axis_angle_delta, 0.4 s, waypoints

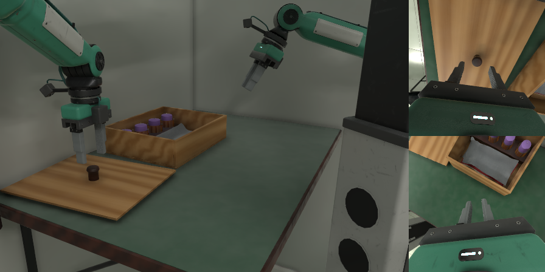R 378 -2 197, 13 49 -86, 97 -24 1, 24. L 323 447 79, -1 -1 -100, 68 -73 0, 59. Base. Camera -481 544 371, 86 -41 -31, -43 -90 1

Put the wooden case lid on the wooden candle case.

right position: 0.0 0.0 0.0
left position: 0.2 0.0 -2.4; rotation: -0.73 0.68 0.01 0.2; gripper: 4.8
base: 0.0 0.0 0.0
